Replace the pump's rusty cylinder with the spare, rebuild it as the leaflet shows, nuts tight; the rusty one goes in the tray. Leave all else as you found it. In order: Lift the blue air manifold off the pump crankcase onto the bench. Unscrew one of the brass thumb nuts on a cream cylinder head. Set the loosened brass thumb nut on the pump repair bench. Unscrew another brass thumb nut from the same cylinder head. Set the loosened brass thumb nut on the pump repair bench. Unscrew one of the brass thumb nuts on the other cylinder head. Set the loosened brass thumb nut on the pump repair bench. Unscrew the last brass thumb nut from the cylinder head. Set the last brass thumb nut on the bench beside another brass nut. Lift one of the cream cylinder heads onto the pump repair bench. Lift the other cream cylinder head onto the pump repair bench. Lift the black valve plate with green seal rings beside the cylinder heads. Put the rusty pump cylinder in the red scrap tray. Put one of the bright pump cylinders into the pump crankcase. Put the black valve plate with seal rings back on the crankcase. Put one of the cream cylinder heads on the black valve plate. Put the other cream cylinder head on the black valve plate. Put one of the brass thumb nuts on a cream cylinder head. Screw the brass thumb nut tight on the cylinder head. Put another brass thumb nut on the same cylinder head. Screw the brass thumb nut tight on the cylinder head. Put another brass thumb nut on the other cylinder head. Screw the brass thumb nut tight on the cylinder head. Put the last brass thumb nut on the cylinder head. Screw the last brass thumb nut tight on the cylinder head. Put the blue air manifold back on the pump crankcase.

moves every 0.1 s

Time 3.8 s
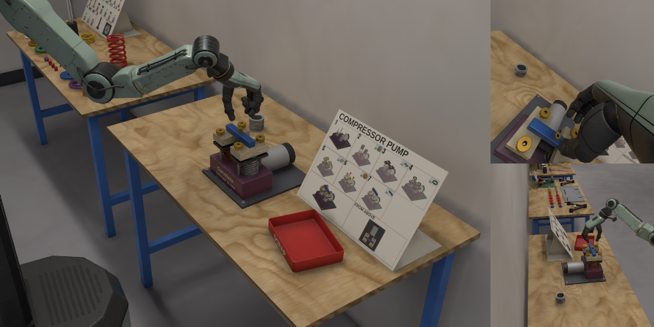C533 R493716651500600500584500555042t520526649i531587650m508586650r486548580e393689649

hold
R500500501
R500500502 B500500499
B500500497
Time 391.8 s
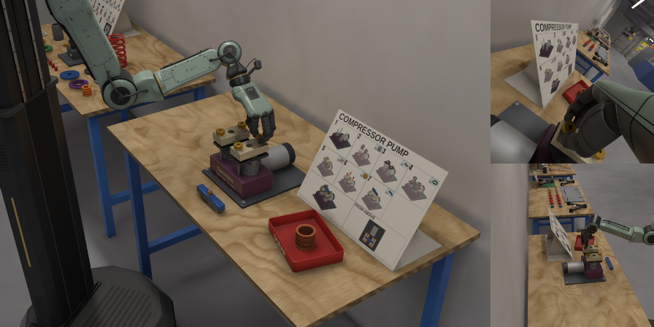C533 R508732646502600501551500414018t520537648i531574649m509573649r486552567e407691644

R499501499499540502500
R499500499500536502500
R499500499500527502500
R499500499500514502500
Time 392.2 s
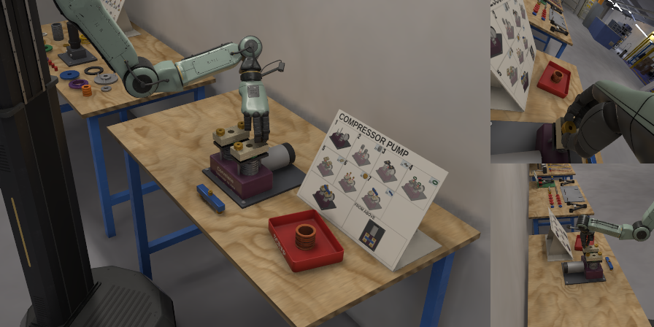C533 R508732646502600500502500400018t519537648i531574649m508573649r486552567e421684649

Rt502518495i498494498m499494498
hold
hold
R499501499500501501500t501510498i500496499m500497499
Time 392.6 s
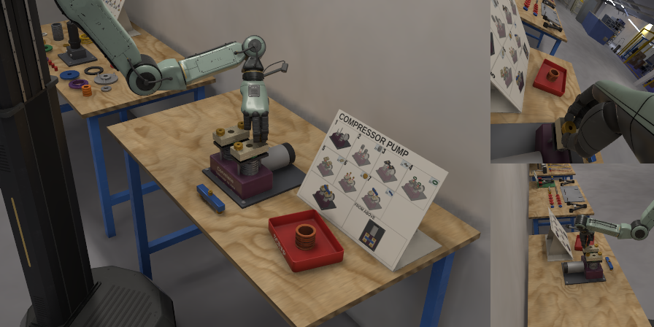C533 R508732646501600500498500400018t519537648i530575649m508573649r486552567e422684650

R498501499500500501500t500501500i500499500m501500500
R498501499501489501500t500499500i501500500m501501500
R499501499501475502500i500501500m500501500
R499501499500464501500t500500499i500501500m500501500
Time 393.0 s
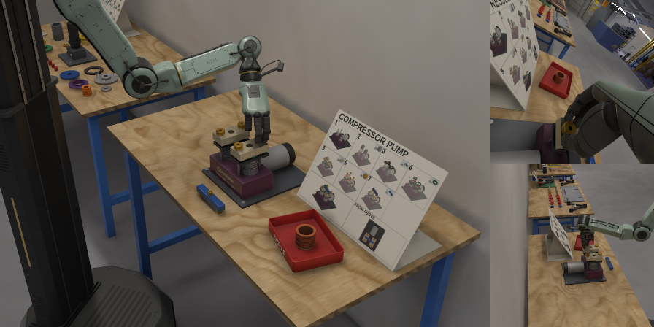C533 R508732646500600500515500401022t519534649i531575649m508574649r486552567e418686648

R499501500500459500500t500500499i500502500m500502500
R498500500500459500500t499497500i500505500m500505500
R499500499500461500500t499495500i500506500m500508500r500498505
R499501500500462500500t500496500r501497508
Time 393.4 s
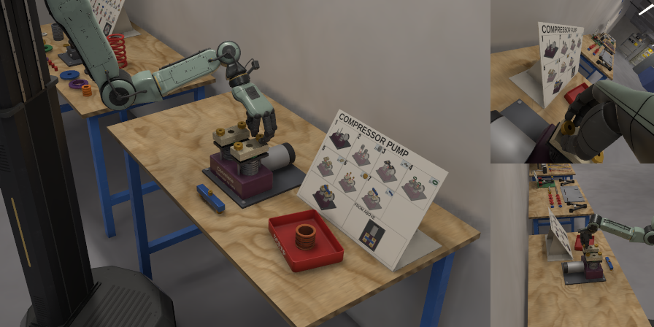C533 R508732646500600500569500427029t519531648i531580649m508579649r486552568e403692642

R499501500501464500500t500498500r501497508
R500500500501467500500r500499506
R500500500501468500500r500499505
R500501501501468500500
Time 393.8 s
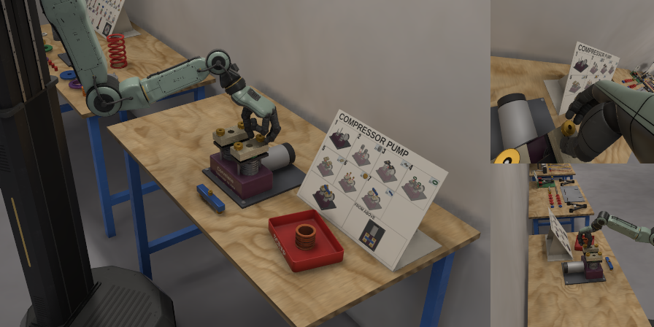C533 R508732646500600500596500471034t519529648i531582649m508583649r486549578e395694637

R499501500500469500500
R499500500500469500500
R500500500501469500500
R500500500501469500500
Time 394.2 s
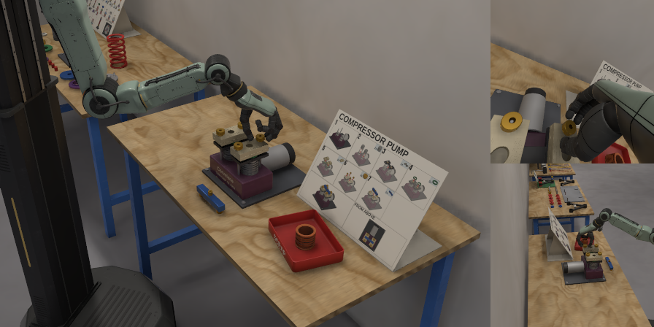C533 R508732646500600499598500518034t519529648i531582649m508583649r487548579e395694635

R500500500501469500500
R501500500501468500500
R501500500501466501500m500500501
R500500500501464501500
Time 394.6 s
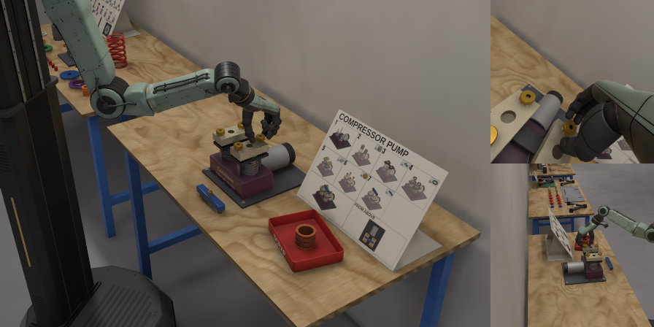C533 R508732646500600499578500562034t519529648i531582649m508583649r487548579e403692632

R500500500501463501500
R500499500500460501500
R500499500500458501500
R500499500501457501500
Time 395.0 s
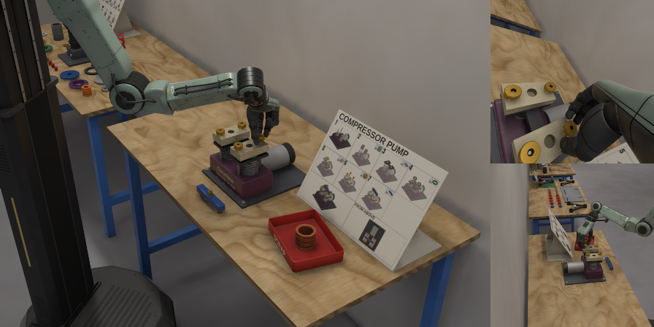C533 R508732646501600499529501596034t519529648i531582649m508583650r487548579e419686628

R500499500501457501500i500501501m500498500
R500499500500460501500t500503501i500497501m500495500
R500498500500464501500t500507500i500494500m500492499
R500498501500475501500t500510501
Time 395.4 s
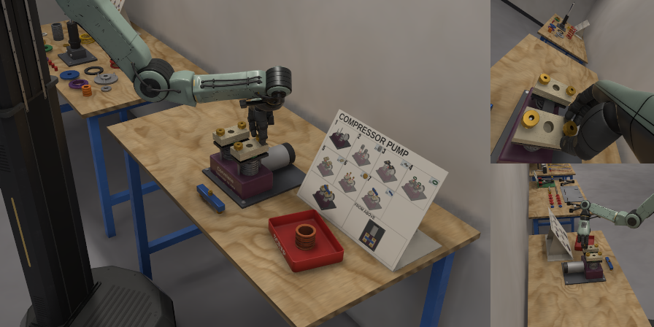C533 R508732645501600500470500595029t519532649i531580650m508579650r487548579e436676627

R500499501500489501500t500505500i499494500m500498500
R499499500500506501500t500499500i500495500m500501500
R499499500500522501500i500495500
R499500500500534500500t501509498i500499499m500496499
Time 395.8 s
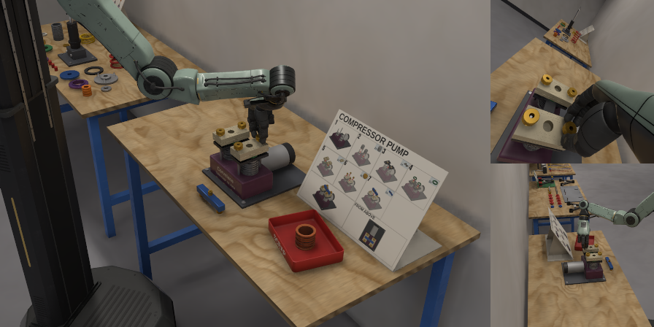C533 R508732646500600500475500597023t519534649i531574650m508578650r487548579e435677627

R500500499500541500500t502516496i499496498m499492497r500500497
R500500499500543500500t502522494i498493497m499490496r500500496
R500500500500542499500i498491497m499490496
R500500500500541499500r500500496
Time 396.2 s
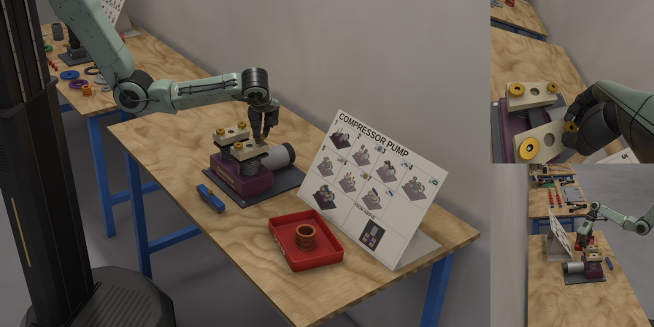C533 R508732645499600500538500593018t520539648i531575650m508577650r487548576e417687628

R500500501500539499500
R501500500500537499500r500500497
R501500500500535500500r500501497
R501500499500533500500
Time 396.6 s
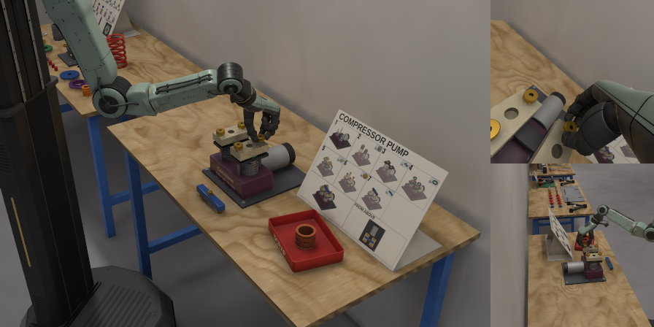C533 R507732646499600500582500557018t520539649i531574650m508576649r487548572e402693632

R501500499500532499500t501518494r500501497
R501500499499532499500
R501500499499531500500t500518494r500501497
R501500499499530500500
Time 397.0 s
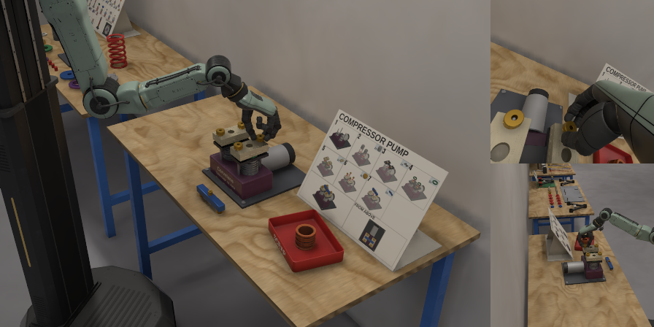C533 R508732646500600500599500512018t520539649i531574650m508576649r486550569e395694635

R500500498500530500500
R500500498500531500500r500502499
R500500498499532500500
R500500498499531500500
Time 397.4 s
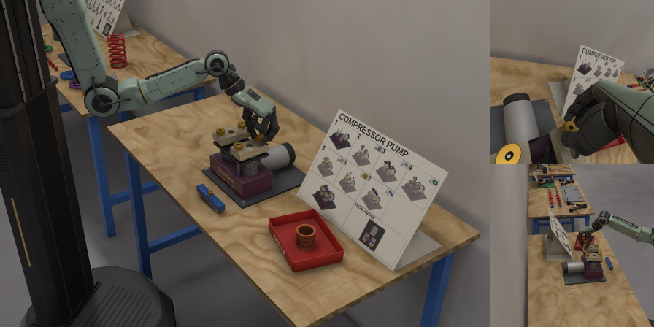C533 R508732646501600501594500465018t520538648i531574650m508576649r486552567e395694638

R500500497499533501500
R500500497499536501500
R500500497499537501500t499518494m500492497
R499500497500539501500
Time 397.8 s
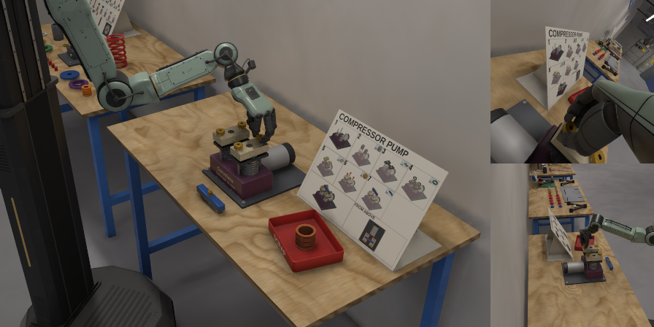C533 R508732646501600500564499423018t520538649i531574649m508575649r486552567e403692643

R499500497500541502500
R499500497499540502500
R498500497499537502500
R498500497500528502500t500511497i499496499m500496499
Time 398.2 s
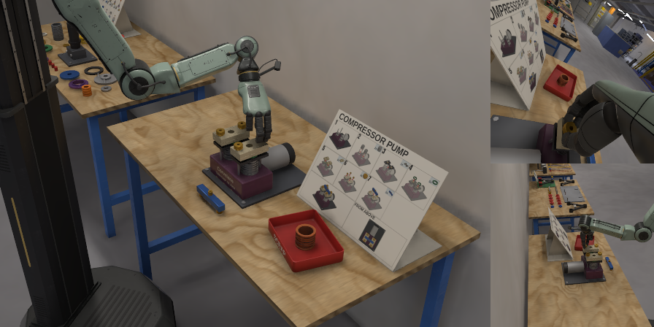C533 R508732646502600500510500401018t519537649i531573649m508575649r486552567e419685649

R497500497500516502500t501501500i500501500m500499500
R497500497500500502500t501500500m500501500
R497500498500483502500t501500500i500502500
R497500499500470501500m500502500
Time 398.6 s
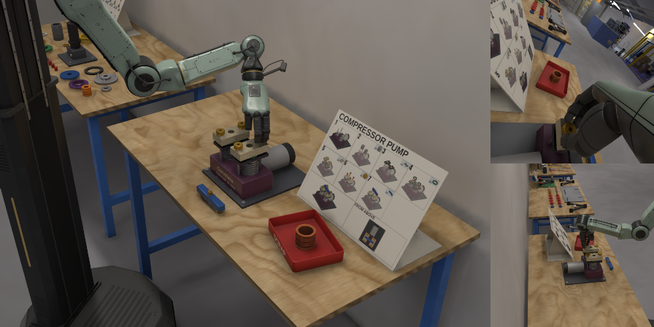C533 R508732646501600500508500400022t520534649i531574649m508576649r486552567e420685649

R497501499500462501500t499501499i500502500m500502500
R498502499500459501500t499497499i500505500m500505500
R498502499500459501500t498495499i500506500m500506500r500498505
R498501499500461500500t499495499i500506500r500496508
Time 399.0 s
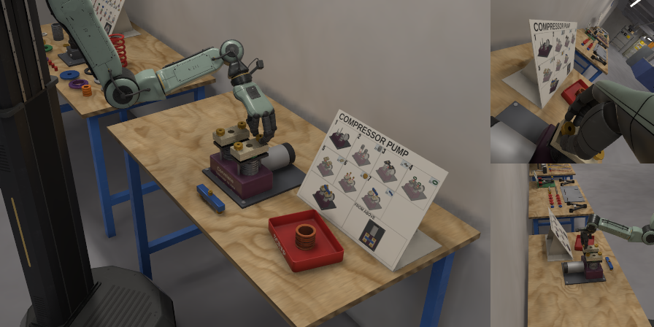C533 R508732646500600500562500422029t520531648i531579649m508580649r487552568e405691643

R498501500500463500500t500497500r500497509
R499502500500465500500t500500501r500499507
R499502500500467500500t500501501i500501501r500500505
R499501500500468500500
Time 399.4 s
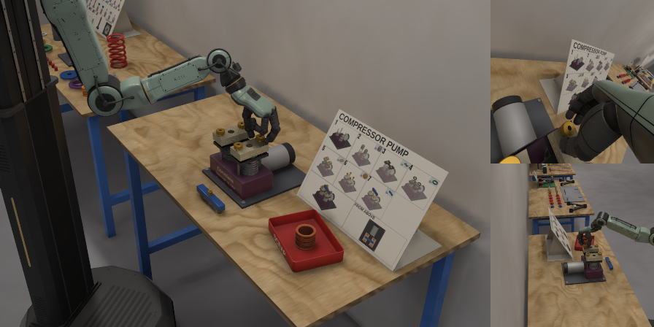C533 R508732646500600500593500464035t519529649i531583650m508583650r487549578e395694638

R499501500500468500500
R499502500501469501500
R499501500501469501500
R499501500500468500500
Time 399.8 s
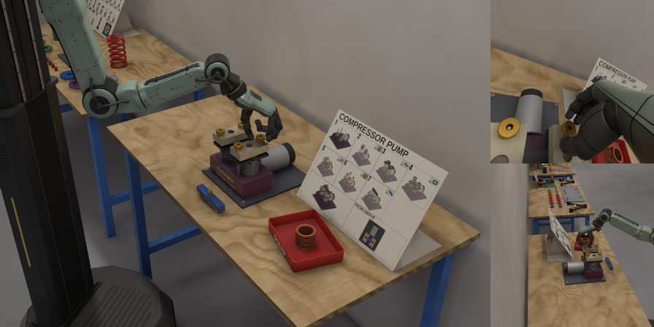C533 R508732646500600500599500510034t519530649i531583650m508583650r487548579e395694635

R499501500500468500500
R500501500501468501500
R500500500501467501500
R500500499501465501500
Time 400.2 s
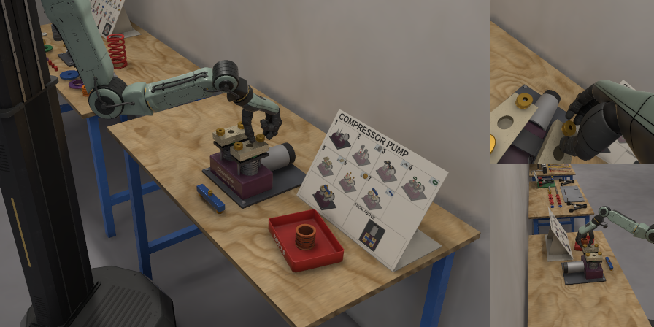C533 R508732646501600499583500556034t519530649i531583650m508583650r487548579e401693632

R500501500501464501500
R500500500500461501500
R500500500500459501500
R500500500501458501500
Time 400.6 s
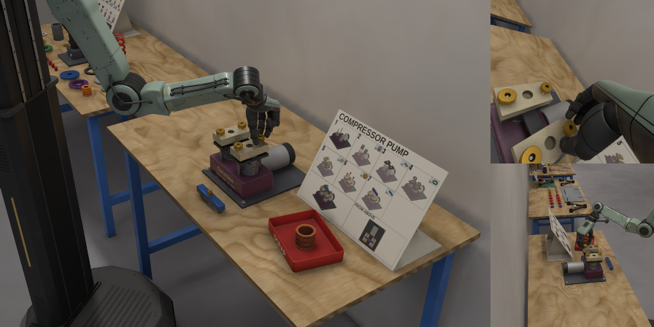C533 R508732646501600499539501592034t519530649i531583650m508583650r487548579e416687628

R499500500501457501500
R499499500500457501500t500504500i500497500m500499501
R500499500500461501500t500506500i500494500m500495501
R500499501500468501500t500506500i500494500m500492500
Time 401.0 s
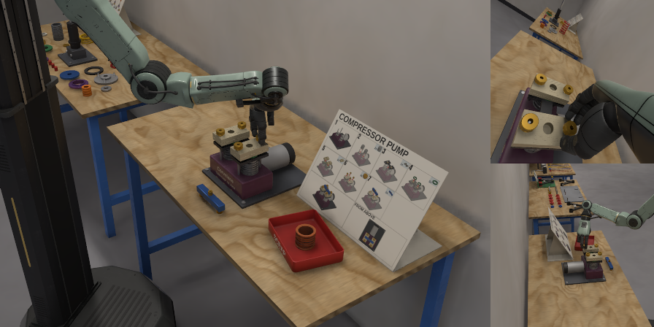C533 R508732645501600500477500597029t519532649i531580650m508582650r487548579e434678627

R499499501500480501500t500506500i500494500m500494500
R499499500500492501500t500505500i500494500m500494500
R499499500500498501500t500505499i500497499m500498499
Rt501511496i499495498m500495497r500500498
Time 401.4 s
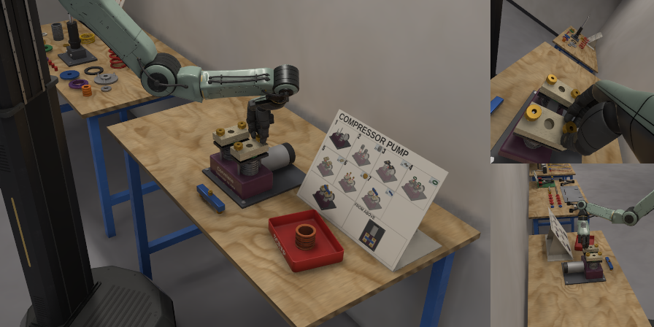C533 R508732646500600500460500592021t520535650i531575651m508576651r487548579e439674628

Rt502519494i498493497m500492496r500500496
Rt501514495i499495498m500494497
Rt501514496m500493497r500500496
Rr500500497
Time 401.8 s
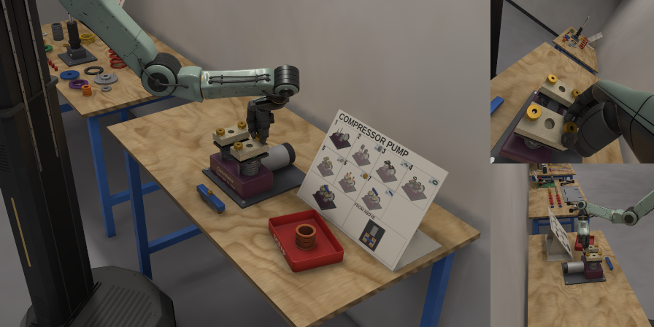C533 R508732645500600500460500592019t520537648i531574649m508576650r487548575e439674628

Ri499495499r500500497
R499498501r500501497
hold
Rt501515496m500492497r500501497
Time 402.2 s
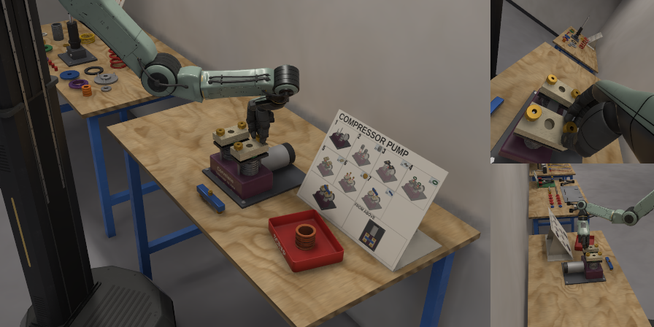C533 R508732646500600500460500592019t520537649i531574650m508576650r487549571e439674628

Rt501517495i499494498r500501497
Rt501519494i499492497m500490496
R500498500500508500500t501520494r500501498
R500498500500521500500i499493498r500502499
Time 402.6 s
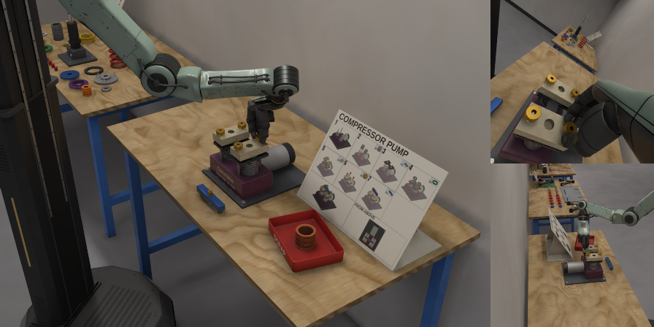C533 R508732646500600500465500594019t520537648i531573649m508576650r487550568e438675628

R499498500500533499500t501517495i499495499m499492497
R499498500500540499500t501515496r500501499
R500498500500543500500t501517495i499494498m499491497
R500499500500543500500t501519494i498492497m500489496
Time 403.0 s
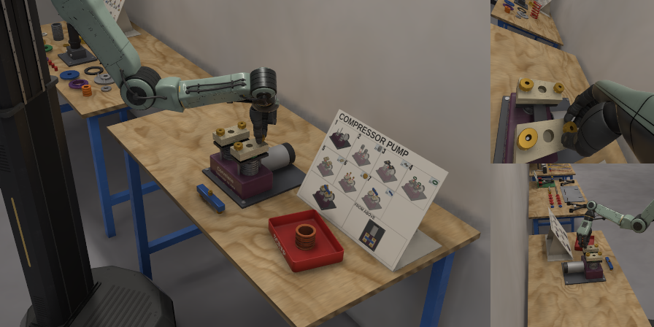C533 R508732646499600500521500598019t520537649i531574650m508576650r486552567e423685627

R500499500500542499500
R500498500500539499500
R500498499500537499500
R500499499499536499500
